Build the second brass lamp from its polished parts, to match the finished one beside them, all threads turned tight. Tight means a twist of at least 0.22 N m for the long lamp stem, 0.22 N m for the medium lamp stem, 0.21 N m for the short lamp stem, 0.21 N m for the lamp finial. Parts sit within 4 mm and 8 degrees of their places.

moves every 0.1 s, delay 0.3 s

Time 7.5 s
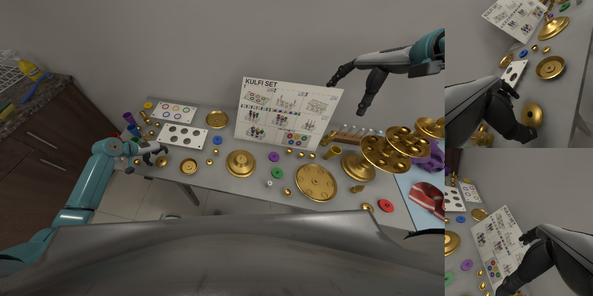C559 R585565332500600500475500597096t515488623i521606624m504606625e627562265 L428654331500600500433500425048t515496624i515410625m506456575e409601244 E497559

L500512500
hold
L499504499
hold
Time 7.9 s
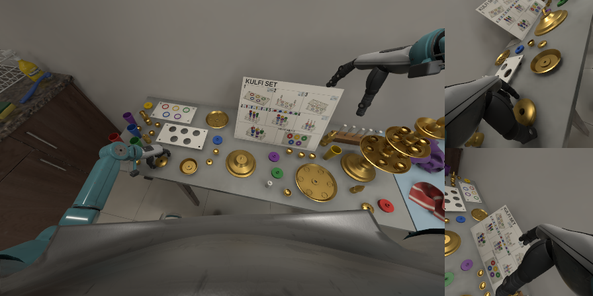C559 R585565332500600500475500597096t515488623i521606624m504606625e627562266 L428661331500600500433500426048t515496624i515411625m506456575e411602245 E497559

hold
L499505499t500497496i500504492
L499507499t500495493
L500508499i500504492
L501508500t500493491i500504492
L501508500t500493491i500505492
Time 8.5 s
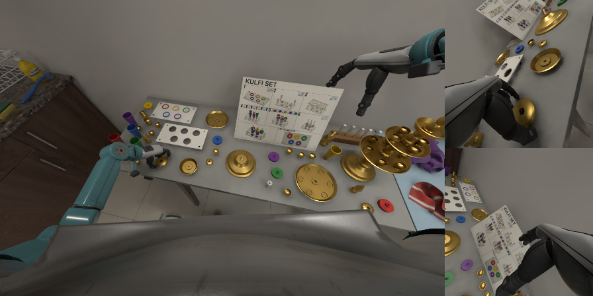C559 R585565332500600500475500597096t515488623i521606624m504606625e627562266 L428662331500600499433499425044t516495620i516415619m506456575e411602246 E497559

L501509500t500497497i500505493
L501506500t500492501i501509501m500500498
L501506499t501483501i502518501m500500497
Lt501474497i503524497m500500497
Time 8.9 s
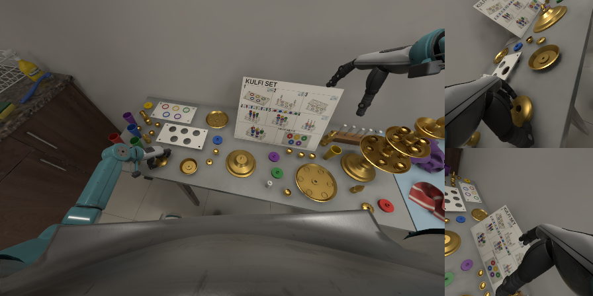C559 R585565332500600500475500597096t515488623i521606624m504606625e627562266 L428664331499600499433499425036t516488611i515418609m506456575e412602246 E497559

Lt502473496m500500497
Lt502473493i504522492m500500497
Lm500500497
Lm500500497
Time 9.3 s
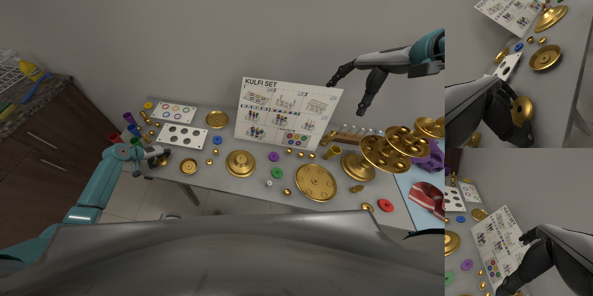C558 R585565332500600500475500597096t515488623i521606624m504606625e627562266 L428664332500600500434500425035t516488612i515421612m506456570e411602246 E497559

hold
L501506497m500500497
L501505498
L500504498t501475495m500500497
hold
L500503498
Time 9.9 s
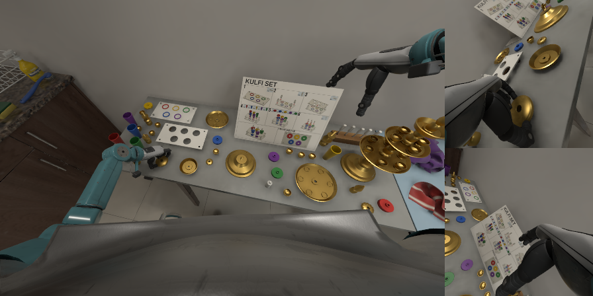C559 R585565332500600500475500597096t515488623i521606624m504606625e627562266 L428664332500600500434500425035t516488611i516421611m506456566e412602246 E497559

L500502498m500499499
L500501498
L500499498
L500496498
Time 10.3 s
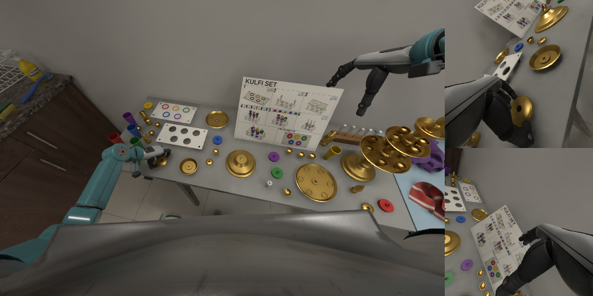C559 R585565332500600500475500597096t515488623i521606624m504606625e627562265 L428663331500600500434500425035t515488612i516421611m506456564e411602246 E497559

L500494498
L500491500
L500489501
L500488500
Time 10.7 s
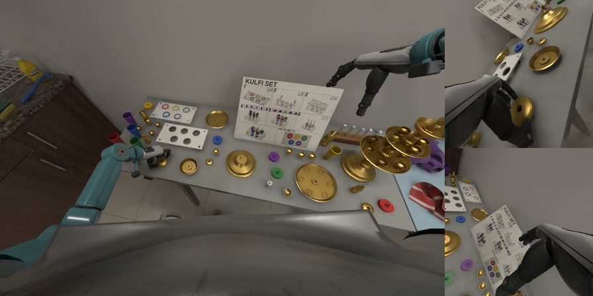C559 R585565332500600500475500597096t515488623i521606624m504606625e627562265 L428662331500600499433500426034t515487612i516421612m506455563e411602245 E497559

L500486500
L500487500
hold
L500497501t504476495i503523492
